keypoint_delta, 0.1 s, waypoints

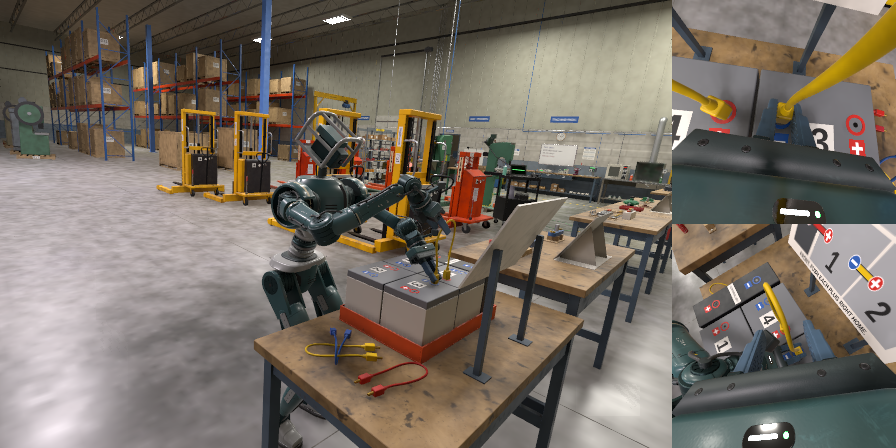R 377 264 1232, 65 70 29, 41 0 -91, 52. L 378 436 1219, 45 70 -55, -78 2 -62, 19. Base. Camera 665, 2 22 98, 100 -7 0

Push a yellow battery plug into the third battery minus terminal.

R482492492494499516508499483 L502501498511505516481506492 B500500500
